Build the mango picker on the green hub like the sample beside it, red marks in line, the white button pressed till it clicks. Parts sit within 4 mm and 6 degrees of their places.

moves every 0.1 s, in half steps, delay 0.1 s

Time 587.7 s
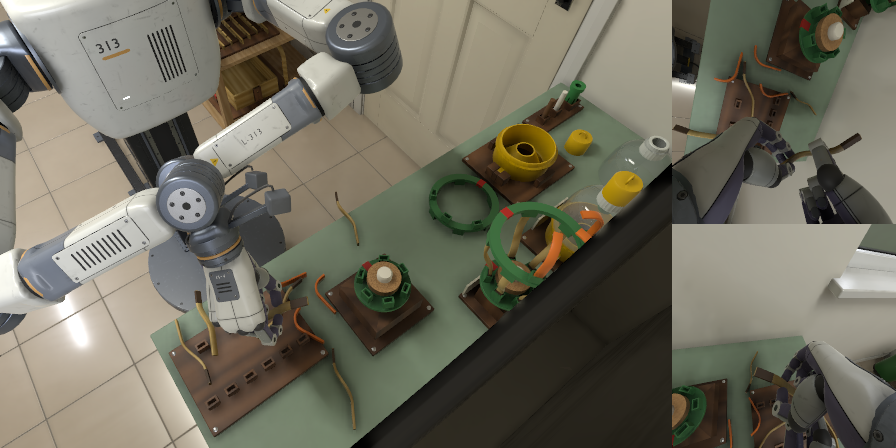C557 R480657311537592514503514401003t517532607i519555608m507544567r490541560l479540554e385636309 L467663312520516403470407478001t515463625i524446626m507446626r490460566l478461559e510607392

Lt506457474i495520489m498519487r500500497l501500497
Lt510447457i493528482m497526480
Lt510449459i494528483r500500497l501499497
Lm497527481r500500497l501499497
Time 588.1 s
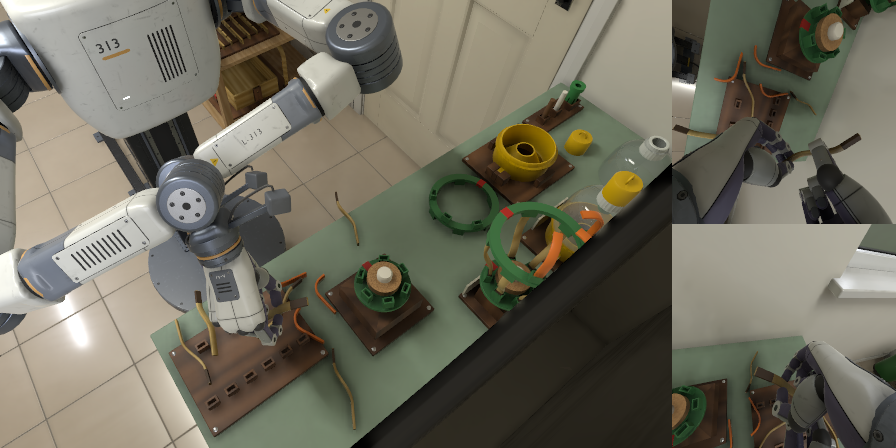C557 R480657311537592514503514401003t517532607i519555609m507544567r490541560l479540554e385637309 L467663312520516403470407478000t515459624i523446625m506447625r490460564l479461557e510607392

Lt510450460
Li493529483r500500497l500500498
Lr500499497l500500498
hold
Le498490500
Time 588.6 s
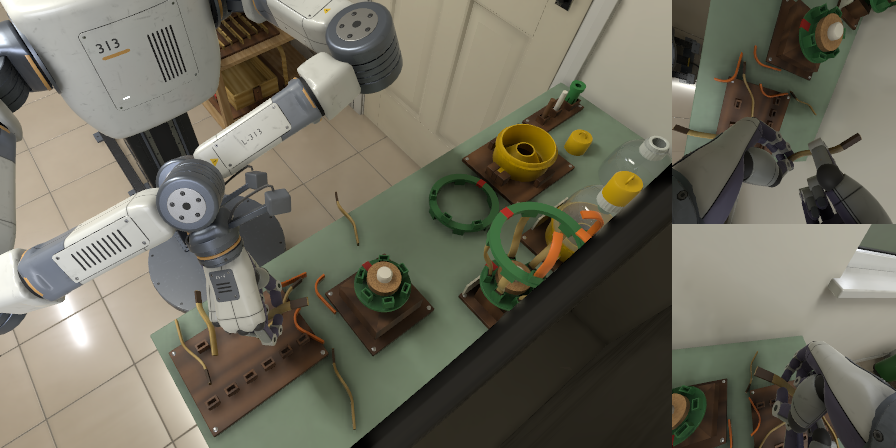C557 R480657311537592514503514401003t517531607i519555608m507544567r490541560l479540554e385637309 L467663312520516403470407478000t515458623i524446625m507447625r490460560l479460554e510607392

Lr500499498l500499498e488466496
Le475440493
L498500500e465426491
Lm497528480r500499499l500499499e459424493
